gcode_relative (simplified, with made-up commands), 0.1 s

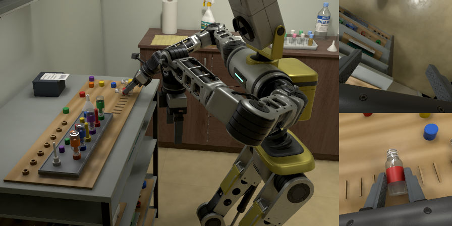R 445 -491 907, 67 -21 -71, -29 -96 0, 30. L 362 179 1061, 0 0 -100, 0 100 0, 110. Base. Camera 556 1155 1607, -16 -88 -45, -98 18 1

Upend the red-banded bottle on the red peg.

T1 G91 G1 X1.9 Y3.2 Z13.3 A-1.5 B0.4 C1.5 S25.8
